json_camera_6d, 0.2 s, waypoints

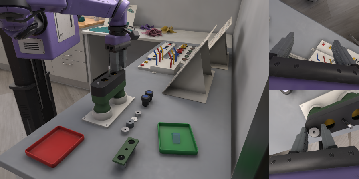R -63 -93 750, -2 89 46, -57 37 -74, 34. L -102 -330 980, -2 89 46, 10 -45 89, 94. Base. Camera 1269, 2 -89 -46
{"right": {"position": [-0.063, -0.093, 0.750], "rotation": [0.823, 0.270, -0.500, -0.568, 0.368, -0.737], "gripper": 0.034}, "left": {"position": [-0.102, -0.330, 0.980], "rotation": [-0.995, -0.060, 0.082, 0.100, -0.453, 0.886], "gripper": 0.094}, "base": [0.000, 0.000, 0.000]}

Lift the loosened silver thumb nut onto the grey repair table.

{"right": {"position": [-0.062, -0.093, 0.750], "rotation": [0.307, 0.438, -0.845, -0.951, 0.127, -0.280], "gripper": 0.034}, "left": {"position": [-0.102, -0.330, 0.980], "rotation": [-0.995, -0.060, 0.082, 0.100, -0.453, 0.886], "gripper": 0.094}, "base": [0.000, 0.000, -0.001]}
